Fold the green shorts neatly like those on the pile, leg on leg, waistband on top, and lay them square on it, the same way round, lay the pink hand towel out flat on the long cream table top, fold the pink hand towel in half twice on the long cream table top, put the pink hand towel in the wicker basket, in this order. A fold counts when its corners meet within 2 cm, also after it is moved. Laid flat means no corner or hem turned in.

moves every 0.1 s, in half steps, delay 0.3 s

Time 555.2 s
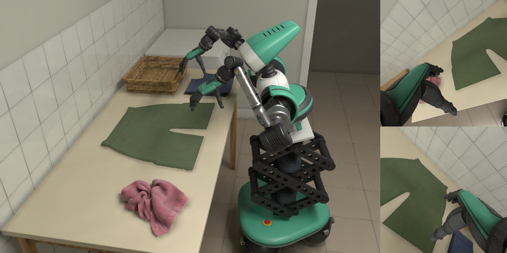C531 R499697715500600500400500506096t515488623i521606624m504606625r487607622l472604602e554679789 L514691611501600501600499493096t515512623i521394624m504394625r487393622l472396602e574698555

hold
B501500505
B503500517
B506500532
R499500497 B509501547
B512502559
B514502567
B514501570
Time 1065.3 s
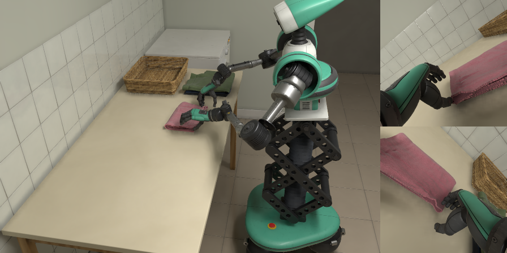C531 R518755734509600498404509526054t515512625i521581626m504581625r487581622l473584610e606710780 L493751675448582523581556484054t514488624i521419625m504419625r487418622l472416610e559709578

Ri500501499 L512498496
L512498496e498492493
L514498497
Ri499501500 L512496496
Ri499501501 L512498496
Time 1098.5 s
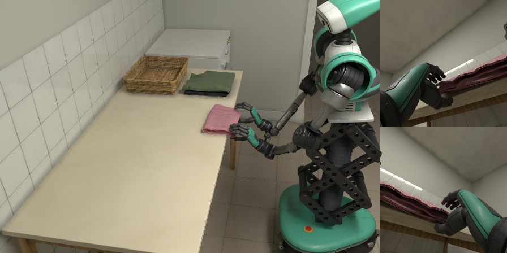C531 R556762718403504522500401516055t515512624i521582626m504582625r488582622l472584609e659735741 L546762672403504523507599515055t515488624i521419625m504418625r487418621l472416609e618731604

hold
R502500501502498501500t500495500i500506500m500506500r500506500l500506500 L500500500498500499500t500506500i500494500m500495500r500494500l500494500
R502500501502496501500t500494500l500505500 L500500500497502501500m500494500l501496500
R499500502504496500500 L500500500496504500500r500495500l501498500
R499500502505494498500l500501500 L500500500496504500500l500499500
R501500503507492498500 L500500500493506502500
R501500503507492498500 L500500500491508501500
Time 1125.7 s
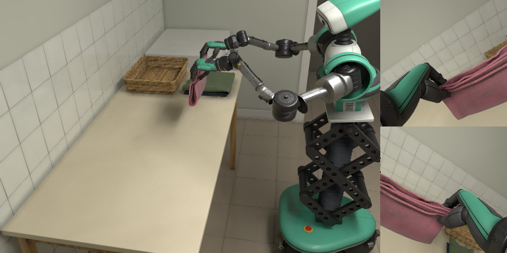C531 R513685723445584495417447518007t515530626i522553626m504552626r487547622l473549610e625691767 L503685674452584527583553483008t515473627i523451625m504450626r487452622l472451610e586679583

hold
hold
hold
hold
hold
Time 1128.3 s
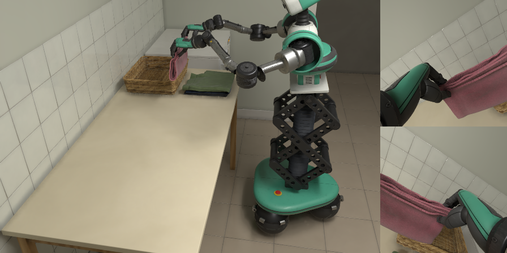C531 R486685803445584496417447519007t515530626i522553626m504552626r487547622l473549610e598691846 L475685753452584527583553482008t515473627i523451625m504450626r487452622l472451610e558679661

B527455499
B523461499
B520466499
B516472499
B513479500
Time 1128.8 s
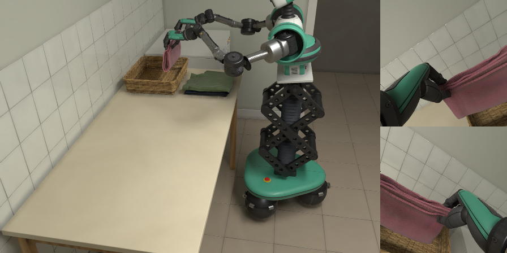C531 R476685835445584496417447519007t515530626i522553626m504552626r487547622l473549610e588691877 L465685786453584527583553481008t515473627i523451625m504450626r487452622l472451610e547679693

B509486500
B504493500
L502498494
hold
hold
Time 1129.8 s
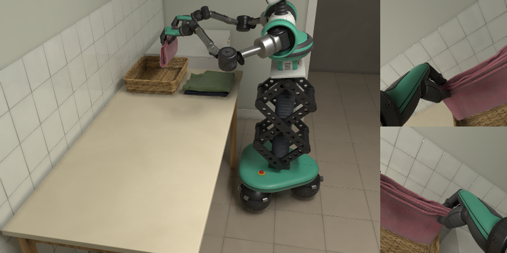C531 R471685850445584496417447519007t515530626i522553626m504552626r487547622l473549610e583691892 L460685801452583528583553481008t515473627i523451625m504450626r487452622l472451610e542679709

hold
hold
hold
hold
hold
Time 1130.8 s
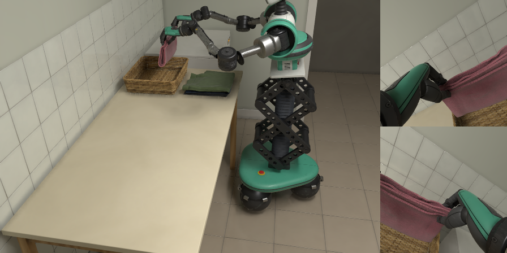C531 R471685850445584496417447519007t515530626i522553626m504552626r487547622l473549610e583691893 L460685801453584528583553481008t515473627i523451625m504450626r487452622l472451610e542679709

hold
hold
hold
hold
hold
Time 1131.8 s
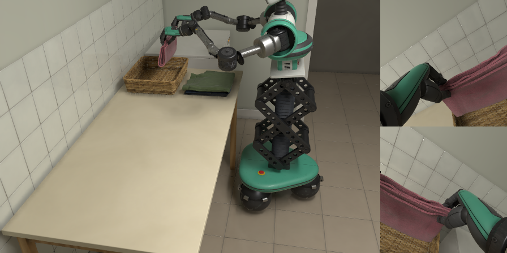C531 R471685850445584496417447519007t515530626i522553626m504552626r487547622l473549610e583691893 L460685801453584528583553481008t515473627i523451625m504450626r487452622l472451610e542679709

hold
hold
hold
R500506500e498518493 L500506500e500520504
R500522500e494550483 L500522500e499560515
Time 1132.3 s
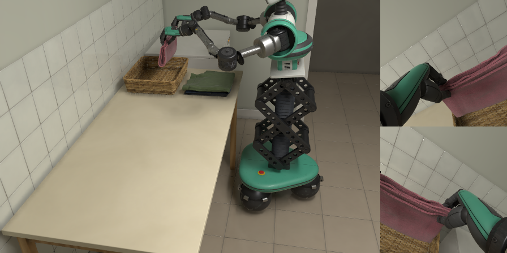C531 R471685850445584496417447519007t515530626i522553626m504552626r487547622l473549610e583691893 L460685801453584528583553481008t515473627i523451625m504450626r487452622l472451610e542679709

R498540499e489578477 L497542501499500497500e499592521
R496552500499500497500e488590474 L496556500e497604525
R497554501e489588477 L497556501e500602523
R500548500e490578481 L500548500e499590519
R502538501e489570483 L503538499e496580518
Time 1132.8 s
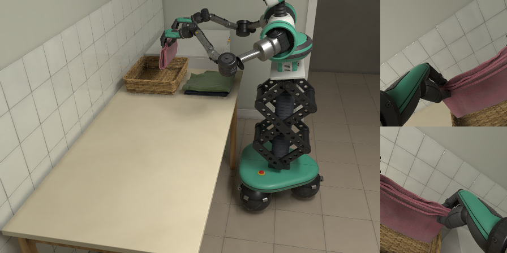C531 R471690850446584496417447519007t515530626i522553626m504552626r487547622l473549610e582700890 L460690801453584528583553481008t515473627i523451625m504450626r487452622l472451610e542690711

R503534499e487568482 L503534499e495576519
R503534499e486570480 L503536499e497580525
R503526499502500501500e482566478 L502526501e493576529
Re482552478 L503510499e494562532
R502494501 L503496499499500502500e498532523
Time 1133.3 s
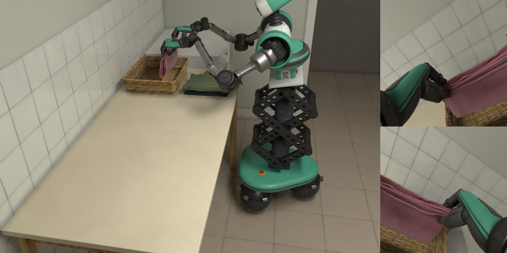C531 R471705850446584496417448519007t515530626i522553626m504552626r487547622l473549610e579726883 L459704801453584528583553481008t515473627i523451625m504450626r487452622l472451610e541719718

R504490500 L504492500
hold
hold
hold
hold
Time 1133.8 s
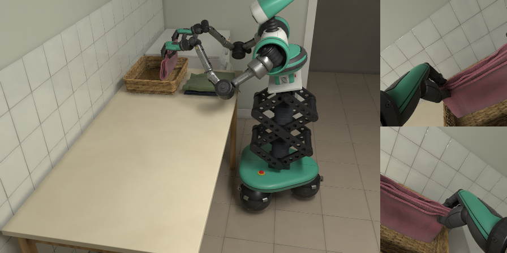C531 R471706850446584496417447519007t515530626i522553626m504552626r487547622l473549610e576732880 L460706801452583528582553481008t515473627i523451625m504450626r487452622l472451610e540728723

hold
hold
hold
hold
hold
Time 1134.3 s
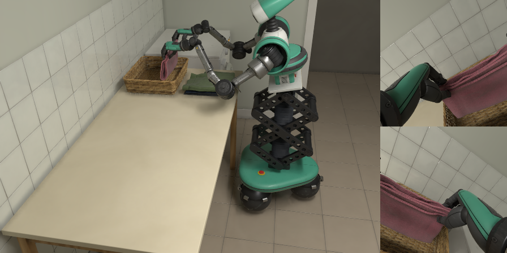C531 R471706850446584496417447519007t515530626i522553626m504552626r487547622l473549610e576732880 L460706801452584528582553481008t515473627i523451625m504450626r487452622l472451610e541728723

hold
hold
hold
hold
Re504488518
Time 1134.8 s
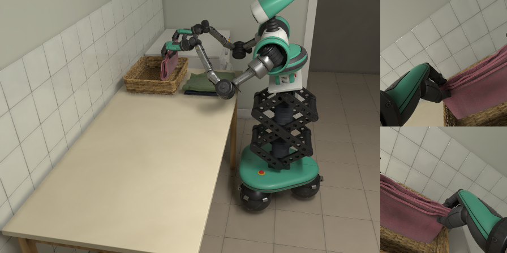C531 R471706850446584496417447519007t515530626i522553626m504552626r487547622l473549610e576732880 L460706801452583528582553481008t515473627i523451625m504450626r487452622l472451610e541728723

Re507464545
Re509446561
Re510440559
R500500500e510438553
Re508434546
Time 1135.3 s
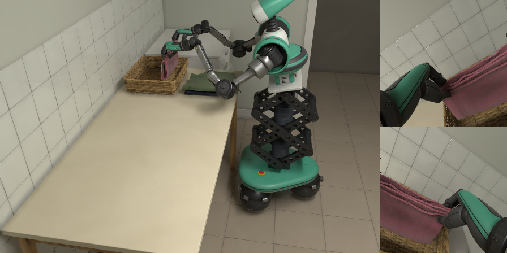C531 R471706850446584497417447519007t515530626i522553626m504552626r487547622l473549610e577728885 L460706801452583528582553481008t515473627i523451625m504450626r487452622l472451610e541728723

Re509434540
Re508436535
Re508436529
Re509442522
hold
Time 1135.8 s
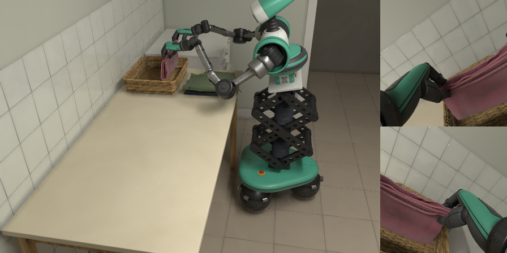C531 R471706850446584497417447519007t515530626i522553626m504552626r487547622l473549610e579711898 L460706801452583528582553481008t515473627i523451625m504450626r487452622l472451610e541727723

R502500501
hold
hold
hold
hold
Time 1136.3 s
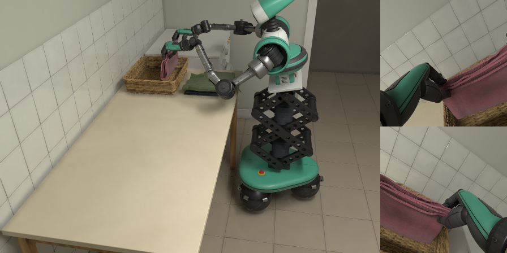C531 R471706850446584496417447519007t515530626i522553626m504552626r487547622l473549610e580700902 L460706801452583528582553481008t515473627i523451625m504450626r487452622l472451610e541728723

hold
L500498500e493478480
Le486454458
L501496498e485440449
Le488438453
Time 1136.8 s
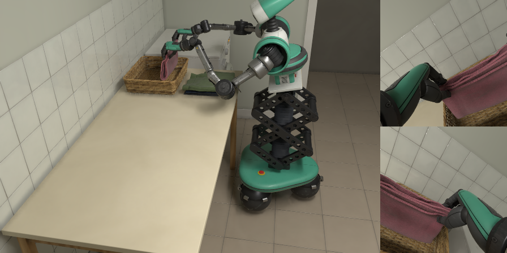C531 R471706850446584496417447519007t515530626i522553626m504552626r487547622l473549610e580700902 L460706801452583528582553481008t515473627i523451625m504450626r487452622l472451610e541728723

Le490436458
Le492436465
Le494436470
L502498501e497436475
Le497438480
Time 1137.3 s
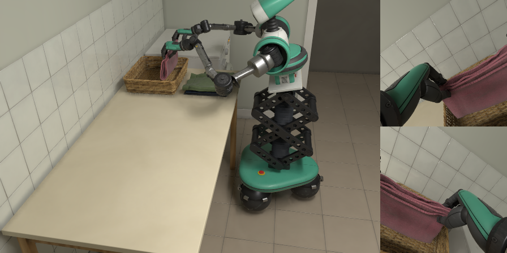C531 R471706850446584496417447519007t515530626i522553626m504552626r487547622l473549610e580700902 L460706801452584527582553481008t515473627i523451625m504450626r487452622l472451610e537713711

L500498500e499458487
Le500484494
hold
hold
hold
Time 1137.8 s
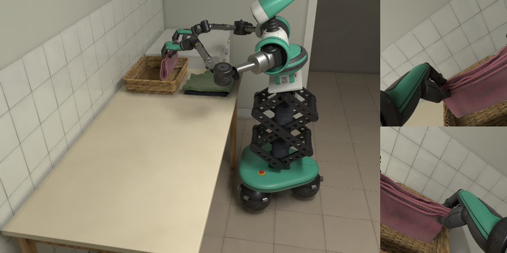C531 R471706850446584496417447519007t515530626i522553626m504552626r487547622l473549610e580701902 L460706801453584527583553481008t515473627i523451625m504450626r487452622l472451610e536698705

hold
hold
L500498500502500501500
hold
hold
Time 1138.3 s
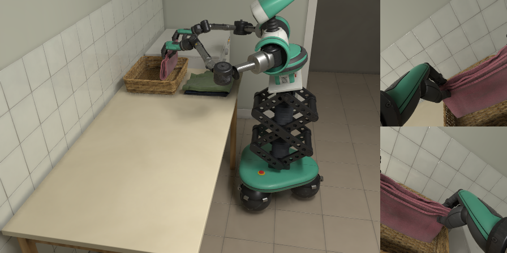C531 R471706850446584496417447519007t515530626i522553626m504552626r487547622l473549610e580701902 L460706801453584527583553481008t515473627i523451625m504450626r487452622l472451610e536697705

hold
L503500499
hold
hold
L500498500
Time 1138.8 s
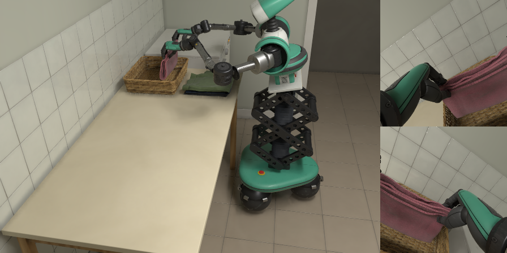C531 R471706850446584496417447519007t515530626i522553626m504552626r487547622l473549610e580701902 L460706801452583528582553481008t515473627i523451625m504450626r487452622l472451610e536697705

hold
hold
hold
hold
hold
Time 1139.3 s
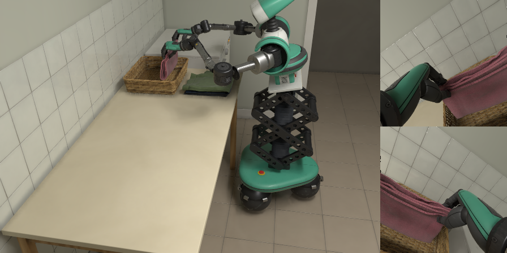C531 R471706850446584496417447519007t515530626i522553626m504552626r487547622l473549610e580701902 L460706801452583528582553481008t515473627i523451625m504450626r487452622l472451610e536697705

hold
R497500501 L497500501
R492500504 L493500502
R488502504 L488502504
R483502504 L485502507
R478502507499500502500 L480502507
R476502508 L478502509
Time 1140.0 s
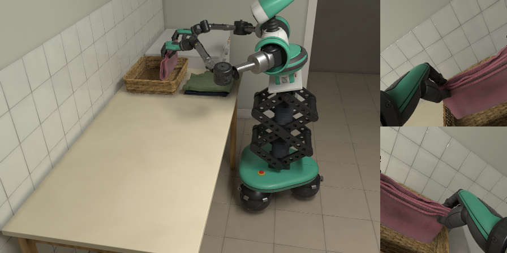C531 R470706851446584496417447519007t515530626i522553626m504552626r487547622l473549610e580701902 L459706802452583528582553481008t515473627i523451625m504450626r487452622l472451610e536697706

R473504509 L475504510500498500500
R473504509e488494491 L473504509
R473502509 L475504510
R474502507 L476502508
R474504507500498500500 L476502508
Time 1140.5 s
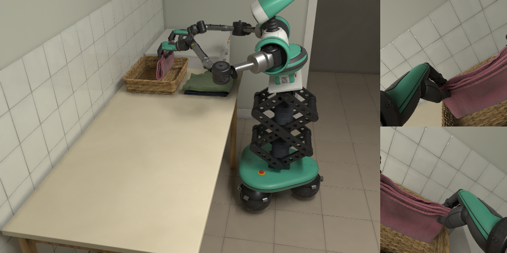C531 R463708853445584496417447519007t515530626i522553626m504552626r487547622l473549610e577701900 L453707804452583528583553482008t515473627i523451625m504450626r487452622l472451610e534698711

R474504507 L474504507e493492519
R474502507 L473504509500498500500
R474502507 L474502507
R474504507 L476504508
R474504507 L474502507
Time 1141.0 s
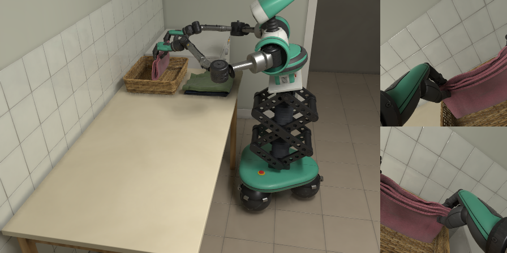C531 R456709855445584496417447518007t515530626i522553626m504552626r487547622l473549610e574700897 L446709806452583527583553482008t515473627i523451625m504450626r487452622l472451610e532698715

R474502507 L474502507
R474502507 L474502507
R474502507 L474504507
R473504509 L474504507
R473504509 L472504507
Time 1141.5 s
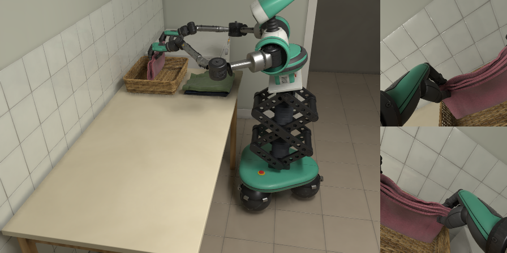C531 R449710857445584496417447518007t515530626i522553626m504552626r487547622l473549610e570700893 L439710809452583527583553483008t515473626i523451625m504450626r487452622l472451610e531697721

R474502507 L474502507
R473502505 L474502507498500499500
R474502507 L474504507
R474504507 L474506507
R474506507e485488477 L473506505
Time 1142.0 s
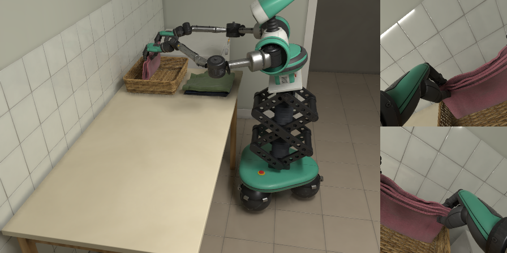C531 R441711859445584495417447518007t515530626i522553626m504552626r487547622l473549610e566700888 L431711811452583527583553483008t515473626i523451625m504450626r487452622l472451610e529697728

R474508505 L474506505
R474506505 L474508505
R474510505 L474512505
R474512505 L477512504
R477514504 L477514504
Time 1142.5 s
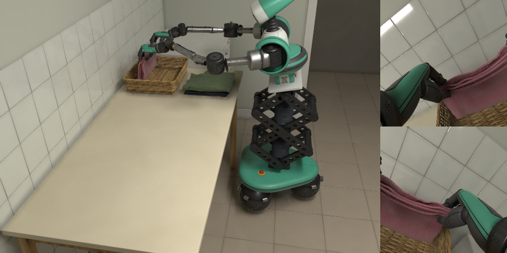C531 R434713861445584495417447518007t515530626i522553626m504552626r487547622l473549610e562697882 L423713813452584527583553482008t515473627i523451625m504450626r487452622l472451610e529696737

R479514505 L479516505
R483518504 L482520504
R486522503 L486522503
R490522503 L491520501
R496518500 L496518500
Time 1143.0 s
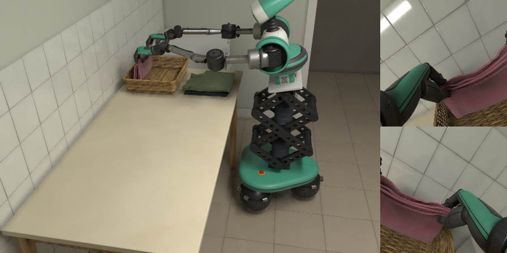C531 R427717862445584495417447518007t515530626i522553626m504552626r487547622l473549610e557697873 L417717814452584527583553482008t515473627i523451625m504450626r487452622l472451610e530695748

R498512499 L498514499
R500508500 L500510500
R500504500
hold
L500498500501500498500
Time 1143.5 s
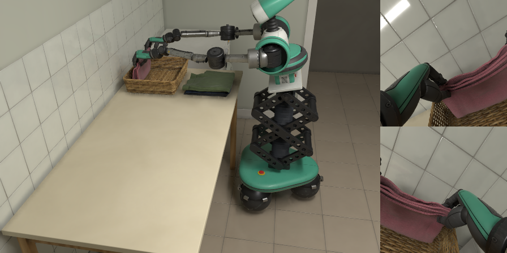C531 R424722863445583496417447518007t515530626i522553626m504552626r487547622l473549610e556697867 L414722815452584527583553482008t515473627i523451625m504450626r487452622l472451610e531696755

hold
hold
hold
hold
hold
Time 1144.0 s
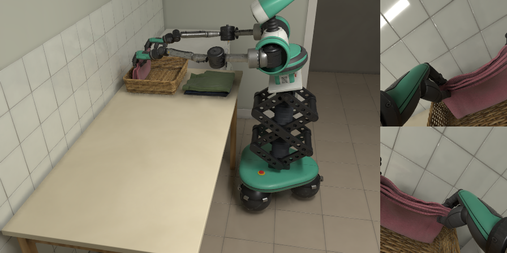C531 R424723863445583496417447518007t515530626i522553626m504552626r487547622l473549610e555698867 L414723815452584527583553483008t515473627i523451625m504450626r487452622l472451610e531695756

R502500501 L503500499
R502502501 L503502499
R502506501 L501506496
R504508500 L502508494
R506510500 L506510496497500501500
R509510499501500498500 L510510497
R511510500 L510510495
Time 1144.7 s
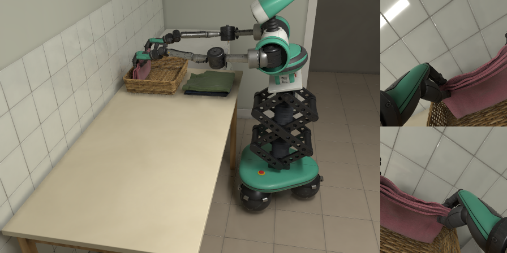C531 R424723863445583496417447518007t515530626i522553626m504552626r487547622l473549610e556698867 L414723815452584527583553483008t515473627i523451625m504450626r487452622l472451610e531696755

R514508497 L512508496
R514508497 L512506496
R513506499 L514506497e496504471
R513508499 L514508497
R516508497 L514508497
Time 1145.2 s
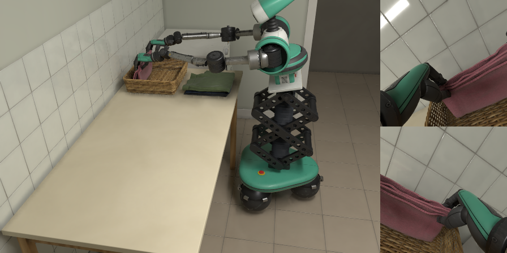C531 R427726863446584496417447518007t515530626i522553626m504552626r487547622l473549610e557701871 L416727814452584526583553482008t515473627i523451625m504450626r487452622l472451610e530699749

R514508497 L514508497
R514508497 L514508497
R513508499 L512508496
R511508498 L511508498
R512510496 L512508496
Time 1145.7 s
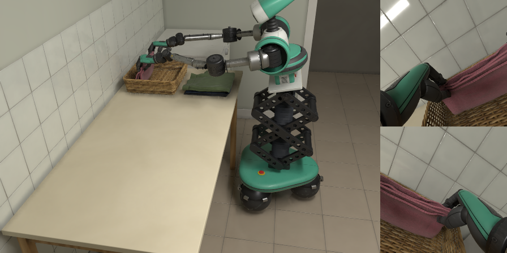C531 R430729862446584496417447518007t515530626i522553626m504552626r487547622l473549610e560704876 L420729813452584526583553482008t515473627i523451625m504450626r487452622l472451610e530701742

R513510499e509502516 L512508496
R513508499 L513508499
R511508498 L513510499
R513510499 L512510496
R512508496 L512510496
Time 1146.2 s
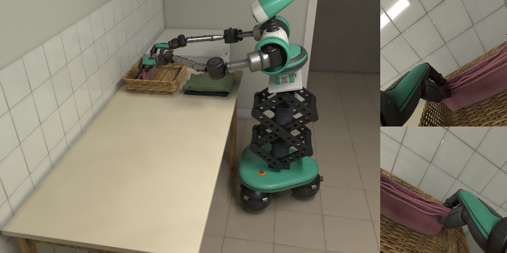C531 R433732861446584496417447518007t515530626i522553626m504552626r487547622l473549610e563706880 L423732812452584526583553482008t515473627i523451625m504450626r487452622l472451610e530704738

R511510498499500497500 L511508498
R511510498 L511510498501500498500
R511510498 L511510498
R511510498 L512510496499500497500
R511510498499500497500 L511508498
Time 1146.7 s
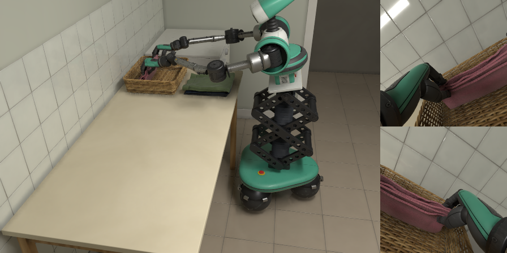C531 R436734861446584496417448518007t515530626i522553626m504552626r487547622l473549610e565708883 L426734811452584526583553482008t515473627i523451625m504450626r487452622l472451610e530706734

R511510498 L510510497499500497500
R513510499499500497500 L511510498
R511510498 L511510498
R510508497501498498500 L510508497501500498500
R508506496 L508506496
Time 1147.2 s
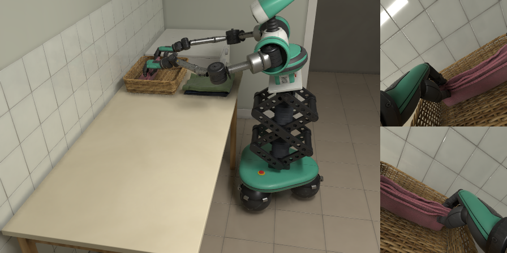C531 R439737860447585495416449518007t515530626i522553626m504552626r487547622l473549610e567710885 L429737811454585526584551482008t515473627i523451625m504450626r487452622l472451610e531708732

R507504498499500497500 L505504498499500497500
R504504500 L504504500
hold
R502500501
hold
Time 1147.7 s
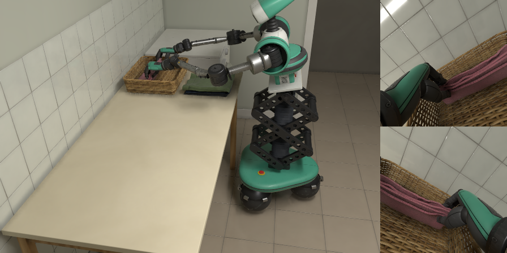C531 R442740859448585495415450518007t515530626i522553626m504552626r487547622l473549610e568711886 L431740810455585526585550482008t515473627i523451625m504450626r487452622l472451610e532709730

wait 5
R502500501 L503500499
R504502500 L504502500
R504504500 L504504500
R504506500501500498500 L505504498501500498500
R507506498 L507506498
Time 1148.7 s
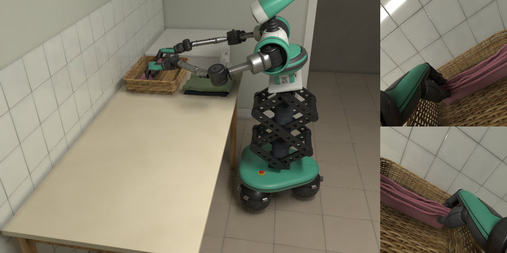C531 R442740859449586494415450518007t515530626i522553626m504552626r487547622l473549610e568711886 L432740810455586525585550482008t515473627i523451625m504450626r487452622l472451610e532709729

R507506498 L507506498
R507506498 L507508498499500497500e500496494
R507506498499500497500 L507506498e500494496
R507508498 L507506498
R507506498501500498500 L507506498501500498500
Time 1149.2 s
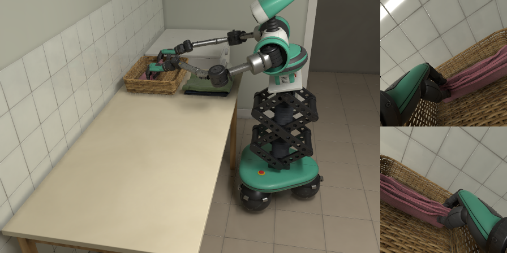C531 R444742859449586495415451518007t515530626i522553626m504552626r487547622l473549610e569712887 L433742810456586526585549482008t515473627i523451625m504450626r487452622l472451610e532710728

R507508498501500498500 L508508496
R507506498 L507506498499500497500
R509508499501500498500 L507508498
R508506501499500497500 L508506501499500497500
R506506500499500497500 L507506498
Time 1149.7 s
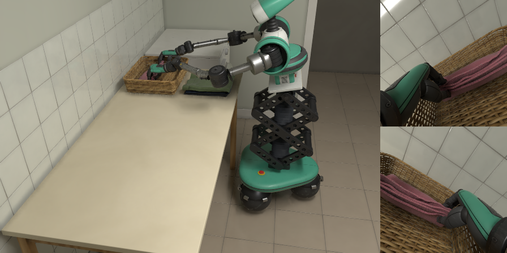C531 R445745859451587495414452518007t515530626i522553626m504552626r487547622l473549610e570713887 L435744809457587525586548482008t515473627i523451625m504450626r487452622l472451610e532711727

R507506498 L507506498501500498500
R507508498501500498500 L507508498
R507508498500500496500 L507506498499502497500
R507508498 L507506498
R507506498 L507506498500500496500
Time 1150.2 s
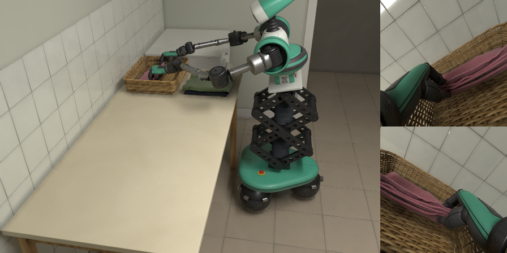C531 R447747858452587495413453518007t515530626i522553626m504552626r487547622l473549610e571714888 L437747809458587525587546482008t515473627i523451625m504451626r487452622l472451610e533711726

R509508499499500497500 L508508496
R509506499 L508508496
R507506498 L507508498
R506506500 L507506498
R506506500 L507504498
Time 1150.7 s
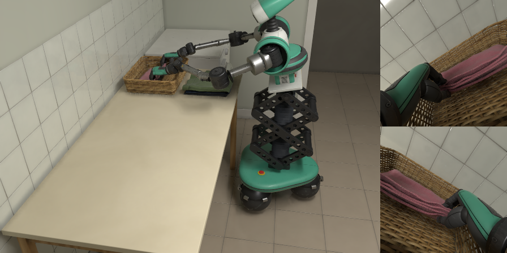C531 R449749858454589494412456519007t515530626i522553626m504551626r487547622l473549610e572715889 L439749809461588525588544481008t515473627i523451625m504451626r487452622l472451610e533712725

R504504500 L504504500
R504504500 L503502499
L503502499
hold
hold
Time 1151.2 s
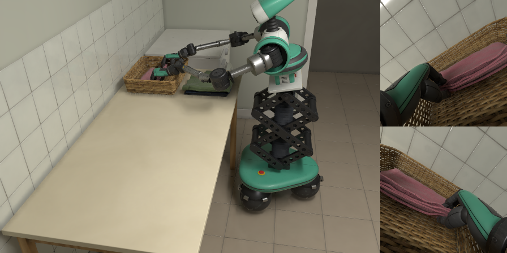C531 R450750858454589494412456519007t515530626i522553626m504551626r487547622l473549610e573716890 L440750809461588525588544481008t515473627i523451625m504451626r487452622l472451610e534713724

hold
Rt501520494i499493497m500496498r500502500l499502500 Lt501476493i498507497m500504498r500498500l499498500
Rt500508497i499504500m500507500r499511501l496512501 Lt500489497i499494501m499492500r500492500l498490501
Rt500494498i499513499m500515499r499520500l498520501 Lt500503498i499481501m500482500r500477500l499478501
Rt500488498i499518500m501518499r500525499l500523500 Lt500509498i500477500m500480500r500474501l500477500
Rt500486499i500520499m501516499 Lt500512498i499479498m501484498r501483499
Ri500513500m500511500r501510499l502509499 Lt500508499i499489498m500489499r501492499l502493499
